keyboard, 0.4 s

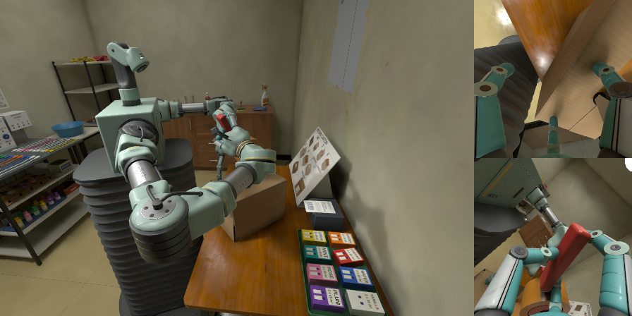R -58 234 699, -46 -8 89, 83 -38 40, 65, tips 0 2 135, 44 30 147, -54 40 146. L -52 457 818, 1 100 -2, 100 -1 6, 135, tips 0 76 147, 65 -37 147, -66 -37 146. Base. Camera 662, -1 44 90, 100 3 0

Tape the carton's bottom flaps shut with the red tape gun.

R> a72 f29 s50 i6 q1 l9 x19 index -7 -6 -2 middle 8 -2 1 L> x1 thumb 0 -1 1 middle 0 -1 0
